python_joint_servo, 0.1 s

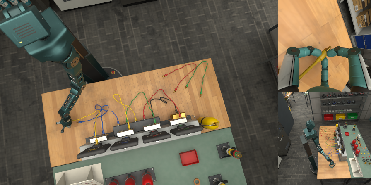R joints 71 12 66 21 -46 83, 200 -464 49, -26 -54 -80, -95 2 30, 17, tips 0 -18 135, 13 8 134, -15 9 135. Torso joints 813. Base. Camera 571 113 1482, -11 9 -99, 62 78 0
arm.servo_j([1.246, 0.212, 1.156, 0.358, -0.808, 1.452])
arm.gripper.move(0.017)
arm.move_thumb(0.000, -0.018, 0.135)
arm.move_index(0.013, 0.008, 0.134)
arm.move_middle(-0.015, 0.009, 0.135)
torso.move(0.813)
base.move(0.000, 0.000, 0.000)

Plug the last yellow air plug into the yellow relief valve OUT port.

arm.servo_j([1.233, 0.186, 1.229, 0.334, -0.821, 1.459])
arm.gripper.move(0.002)
arm.move_thumb(0.000, -0.015, 0.134)
arm.move_index(0.011, 0.007, 0.133)
arm.move_middle(-0.010, 0.005, 0.131)
